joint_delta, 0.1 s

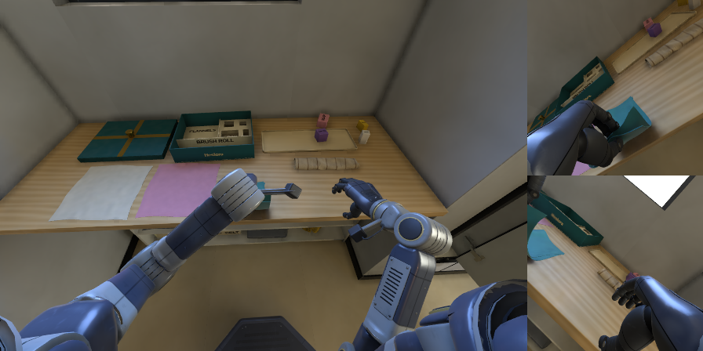R joints 91 -2 -62 127 34 -78 -34, 438 -257 918, 37 7 -93, 91 19 37, 59, tips 15 10 124, 21 84 126, 4 84 125, -13 85 121, -27 87 109. L joints 4 41 -54 114 3 -114 53, 431 16 948, 4 1 -100, -100 -2 -4, 0, tips 16 -43 122, 22 -57 125, 4 -57 124, -13 -53 122, -27 -55 109. Torso joints 555. Base. Camera 111 -5 1415, 67 -4 -74, -5 -100 0

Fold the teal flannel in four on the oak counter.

R500500500500500500500501t500500500i500500500m500500500r500500500l500499500 L498513524469523511491500t501487495i499510496m500504498r500499500l500499500 B500500500
